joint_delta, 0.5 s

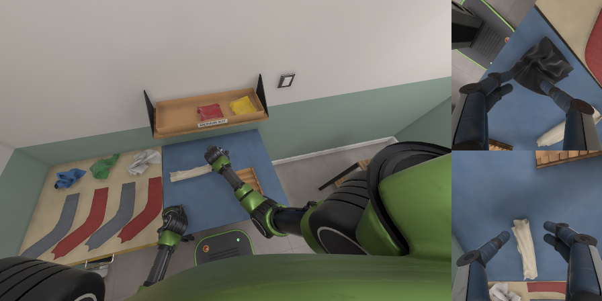R joints -23 7 82 -21 -51 -148, 557 -55 913, 5 0 -100, -100 3 -5, 55, tips 0 -36 145, 12 35 147, -12 35 147. L joints -23 -31 109 -40 -59 -104, 296 195 866, 4 -2 -100, 81 59 2, 45, tips 0 32 145, 12 -30 147, -12 -30 146. Torso joints 798. Base. Camera 99 -15 1789, 51 -12 -85, -23 -97 0

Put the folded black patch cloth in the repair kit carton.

R500500501500500500501t500500500i500500500m500500500 L462556466491332687501t500500500i500500500m500499500 B500500500
